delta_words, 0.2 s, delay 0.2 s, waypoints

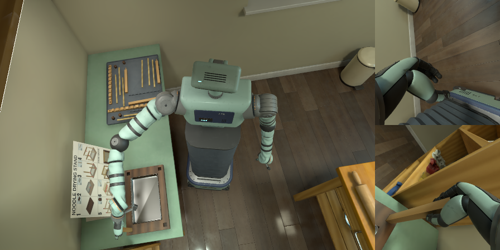R -425 1300 9, -22 97 -9, -4 -10 -99, 16, tips 12 21 104, 18 48 107, 3 52 105. L 418 1745 511, -40 92 -1, -62 -28 -73, 30, tips 13 -18 104, 17 -61 105, 3 -60 105. Base. Camera 2300, -6 91 41, 100 6 0

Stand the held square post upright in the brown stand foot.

R down 9 cw 1 close 16t502511498i499490497m500500500 L right 0 close 1t500500500 B500500501
